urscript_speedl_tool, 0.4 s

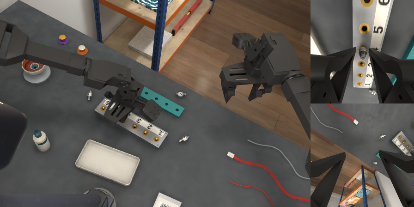R 273 669 468, -5 100 -2, -98 -6 -19, 66. L -33 840 492, -1 100 1, 51 0 86, 26. Camera 882, 6 84 55, 100 -8 0

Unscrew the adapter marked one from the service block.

speedl(in_tool([0.000, 0.000, 0.000, 0.00, 0.00, 0.00]), a=5) # right
rq_move(0) # right
speedl(in_tool([-0.001, -0.002, 0.001, 0.00, 0.00, 2.09]), a=5) # left
rq_move(171) # left
